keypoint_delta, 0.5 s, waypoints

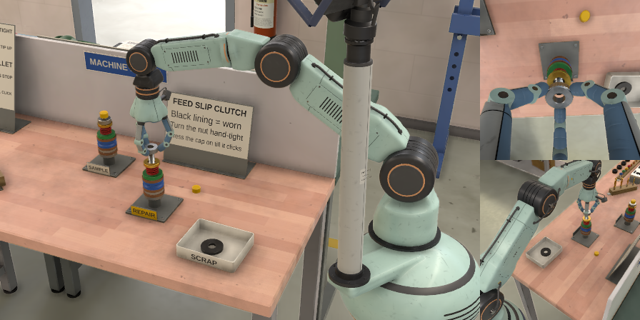R -229 807 1447, -1 100 0, 57 0 -82, 34, tips 0 -26 145, 21 12 145, -21 12 145. Base. Camera 1000, 0 50 86, 100 -1 0

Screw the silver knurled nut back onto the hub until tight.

R501513500499499484497499517t500513495i482492492m518490491 B500500500
